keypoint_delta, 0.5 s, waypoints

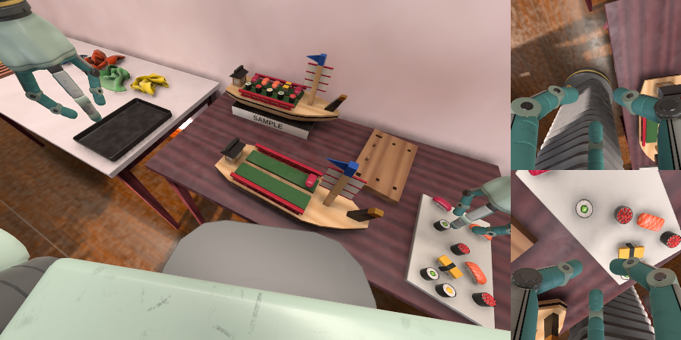R 517 443 165, -6 99 -8, -22 -10 -97, 37, tips 0 -26 147, 23 13 147, -23 14 147. L -340 229 321, 0 100 0, 20 0 98, 46, tips 0 31 146, 27 -16 147, -26 -16 147. Base. Camera 587, 0 81 59, 100 0 0

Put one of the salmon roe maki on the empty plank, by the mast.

R557550370521504474436494533i500500500m499500500 L500500500499500496500500505t500500500i500500500m500500500 B500500500
